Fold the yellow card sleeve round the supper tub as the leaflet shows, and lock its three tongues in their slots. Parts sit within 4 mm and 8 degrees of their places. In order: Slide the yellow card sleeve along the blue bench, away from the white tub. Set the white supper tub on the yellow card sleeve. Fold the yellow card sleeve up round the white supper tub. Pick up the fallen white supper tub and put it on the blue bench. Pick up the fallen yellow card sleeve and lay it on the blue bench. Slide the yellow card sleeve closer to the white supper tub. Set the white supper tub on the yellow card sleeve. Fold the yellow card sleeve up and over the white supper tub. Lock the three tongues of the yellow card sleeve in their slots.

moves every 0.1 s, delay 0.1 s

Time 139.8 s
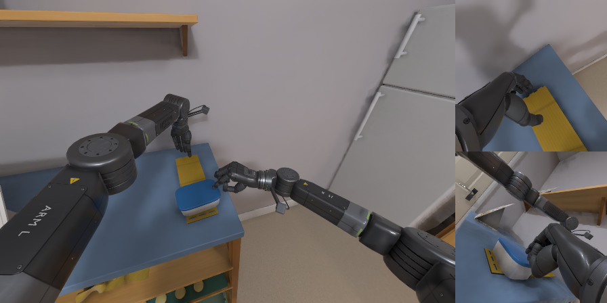C535 R489601341417556507444417505000t521544581i518548625m506544574r490540567l478539560e595593284 L456603396511595471534469411062t515491625i521415626m504414625r488410621l473409609e441552310 E505528

Lt500510500
Lt500505500
hold
hold
hold
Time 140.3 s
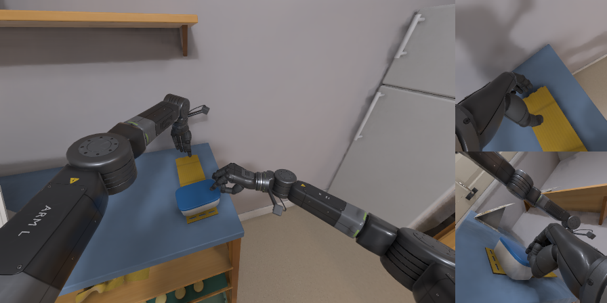C535 R488602341417556507444417505000t521544581i518548625m506544574r490540567l478539560e595594284 L456603396511595471534469411069t515495624i521411626m504412625r488410621l473409609e441552310 E505528

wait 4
Lt502499500i500498500
Lt523488501i501490498m500492501r500498500
Lt549462491i503468489m500471499r499485499l498495498
Lt554437473i505457481m500455492r497465492l493484492
Lt530424457i505458475m501451481r496458485l490478486
Lt496434457m501467482r496466482l490475481
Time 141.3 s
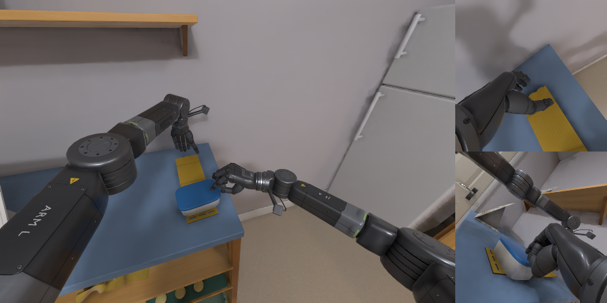C535 R488602341417556507444417505000t521544581i518548625m506544574r490540567l478539560e595594284 L456603396511595471534469411068t550475623i522391621m504394626r487402621l472407608e441552310 E505528

Lt483459471l494484486
Lt487482487i500499498m500495495l497493493
Lt494496498i499513509m500505503r500500501l499499498
Lt501502502i498537515m500527512r501515509l501505504
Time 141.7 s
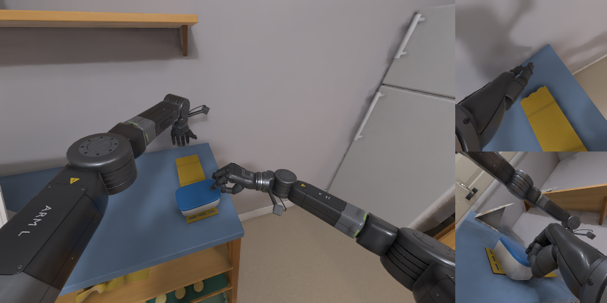C535 R488602341417556507444417505000t521544581i518548625m506544574r490540567l478539560e595594284 L456603396511595471534469411028t560398574i527358599m505352607r483361603l461380589e441552310 E505528

Lt502504504i497551507m500548510r503539512l504523511
Lt505505504i498545497m500554500r503551504l506541508
Lt505504502i499525493m500535494r503541496l506542498
Lr501524491l504528492
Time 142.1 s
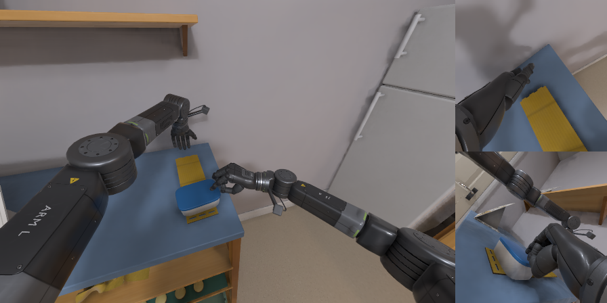C535 R488602341417556507444417505000t521544581i518548625m506544574r490540567l478539560e595594284 L456603396511595471534469411000t561400577i524403612m505389619r485388615l463394597e440552310 E505528

Lt501502501i500504498m500505497
Lm500503498
Lt501502502i500500499
Lt515520510i499491504m500496501r500498501
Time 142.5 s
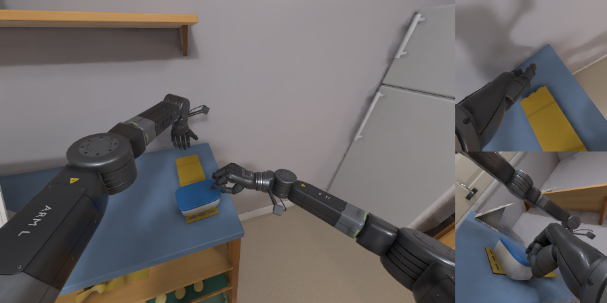C535 R488602341417556507444417505000t521544581i518548625m506544574r490540567l478539560e595594284 L456603396511595471534469411000t564404579i523420605m505415611r486422606l469431591e440552310 E505528

Lt517554527i499472508m500484502r500488504l500494504
Lt495587536i498459504m500466501r501476506l501475508
Lt454603524i498462497m499468499r501456499l501456501
Lt436584504m499474496l501454490
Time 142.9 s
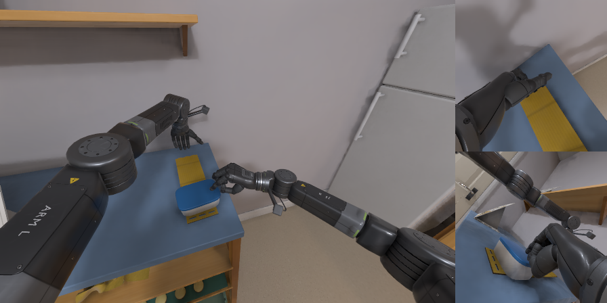C535 R488602341417556507444417505000t521544581i518548625m506544574r490540567l478539560e595594284 L456603396511595471534469411039t580450605i522393613m505399614r487410611l469423597e440552310 E505528

Lt453550491i500491496m500484495r501475493l501471486
Lt476521488r500489495
Lt492507494m500495498l501496496
Lt498503497l500497497
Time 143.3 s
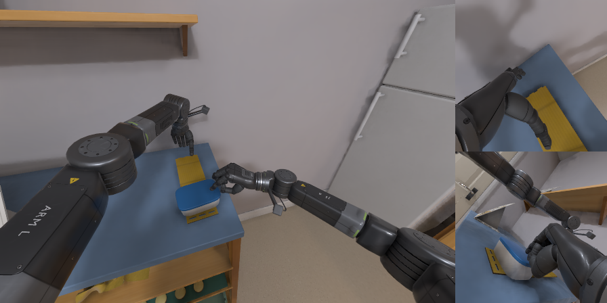C535 R488602341417556507444417505000t521544581i518548625m506544574r490540567l478539560e595594284 L456603396511595471534469411096t520532611i521371607m504372610r488373606l469378587e440552310 E505528

Lt499488509i500504503m500504503r500503503l501502502
L501499497501500500500t499479513i500509508m500510508r500509508l502507508
L501501497502500500500t499489508i500512510m500512510r500511510l502511511
L500504497503500500500t500494503i500512509m500512509r500512509l501512510
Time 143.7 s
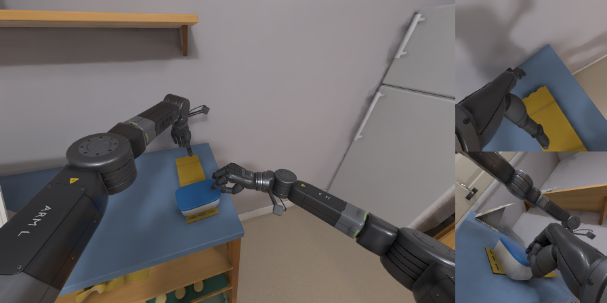C535 R488602341417556507444417505000t521544581i518548625m506544574r490540567l478539560e595594284 L456603396511595471534469411096t516527615i521374610m504374612r487373608l471380589e440552310 E505528

L500507497503500501500i500513508m500512508r500513508l500511509
L500511497503500501500i500513507m500513507r500513507l500510507
L501514496504500501500t500498501i500511506m500512505r500512505l500510506
L501516496t499496502i500510504m500512502r500511503l501510505
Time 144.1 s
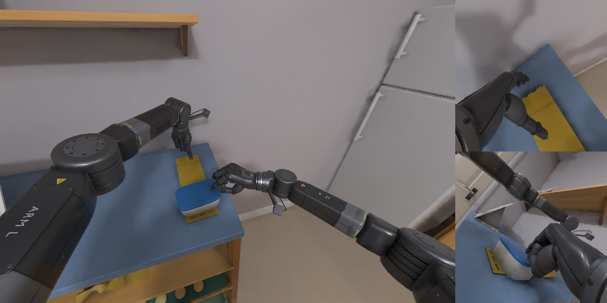C535 R488602341417556507444417505000t521544581i518548625m506544574r490540567l478539560e595594284 L456606395510596475534473410096t516520619i521390621m504389623r487389619l471393601e434552310 E505528

L501513496501500500500t500492504i500510502m500511501r500510501l501506503
L501508496498500499500t500492504i500509501m500512500r500512500l500502501
L501502496496500499500t500489504i500511500m500511500r500512500
L502499495495500498500t500489502i500504500m500505500r500505500
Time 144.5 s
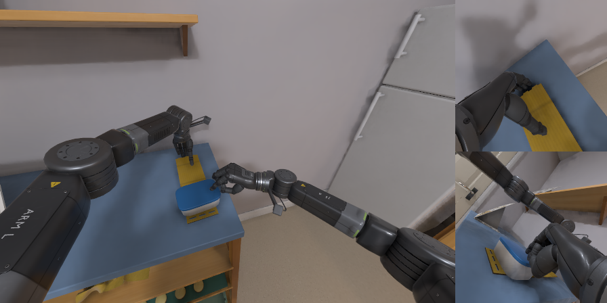C535 R488602341417556507444417505000t521544581i518548625m506544574r490540567l478539560e595594284 L456612395510597476535475410096t515514622i521403626m504404625r488403622l472402605e431554309 E505528

L503498493496500498500t500490501i500504500m500504500r500504500
L502498493498500499500t500490500i500503500
L501496494t500499500i500502500l500502502
L501492495t500488501i500508500m500504500l501507503
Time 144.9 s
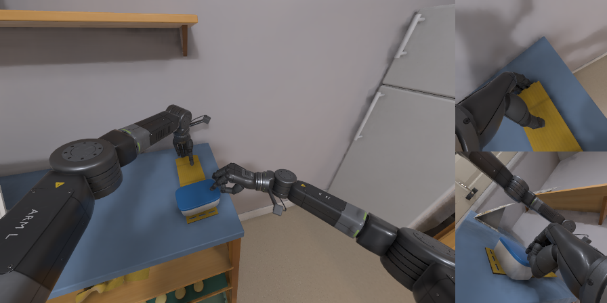C535 R488602341417556507444417505000t521544581i518548625m506544574r490540567l478539560e595594284 L457612393512595472534469411076t515501624i521409626m504411625r488410621l472402605e432555310 E505528

L501488496t501474500i499515500m500509499r500507500l501512504
L501486497t502462496i499521498m500512498l501508503
L501486497t500508499i500496500m500497500r500501500l500506501e503491500
L501486496t499518500r500495500l500499500
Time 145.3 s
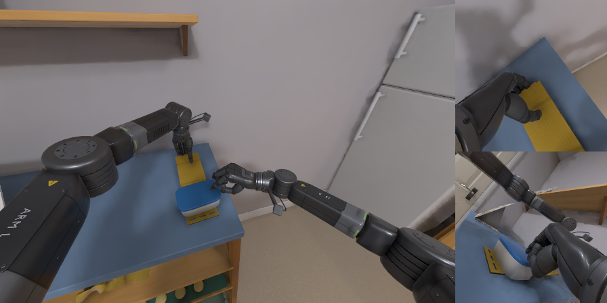C535 R488602341417556507444417505000t521544581i518548625m506544574r490540567l478539560e595594284 L457609392512595472534469411041t516477625i520423625m504419624r488416621l473412609e430553309 E505528

L501487496i501484500
Li500495499
L500496498i500499500
Ll500499500
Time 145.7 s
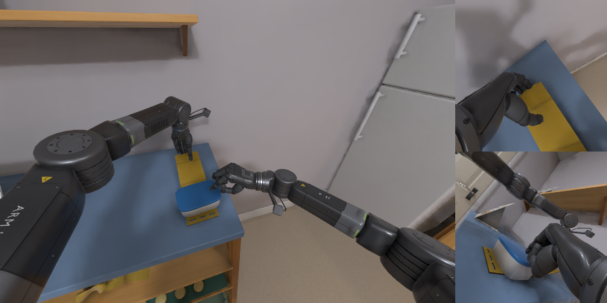C535 R488602341417556507444417505000t521544581i518548625m506544574r490540567l478539560e595594284 L457604391512595472534469411067t515494625i521411625m504412625r488411622l472411609e430549309 E505528

hold
Ll500499500
R500499498 Ll500499500
hold
R498501498
R495503499
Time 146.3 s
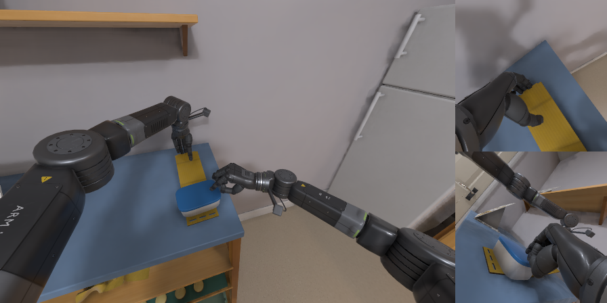C535 R488602341417556507444417505000t521544581i518548625m506544574r490540567l478539560e595594284 L458604391512595471534469411069t515495625i521411625m504412625r488411621l472410609e430549309 E505528

R494505499
R497506499
R500506498
R501505498
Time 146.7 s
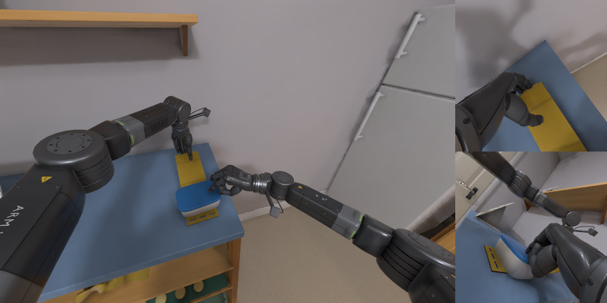C535 R486604341417556507444417505000t522545580i518548625m506544574r490540567l478539560e593595284 L458604391512595471534469411069t515495625i521411625m504412625r488411621l472410609e430549309 E505528

R500505499
Rt499498501i500498499
R499504499t499497501i500498499
hold
Rt499496502i500499500
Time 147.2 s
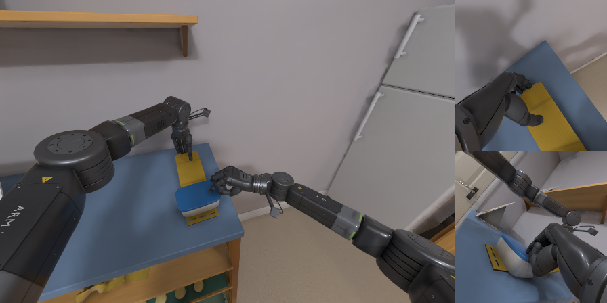C535 R486605341417556507444417505000t521546579i517548625m506544574r490540567l478539560e593595285 L457604391512595472534469411069t515495625i521411625m504412625r488411621l472410609e430550309 E505528

Ri500498500
Rt500496502
Rt500495502i500499500 L500497499499500500500
R500503500 L502492497
R500502499 L503487495498500499500
Rt500495502 L503481492498500499500
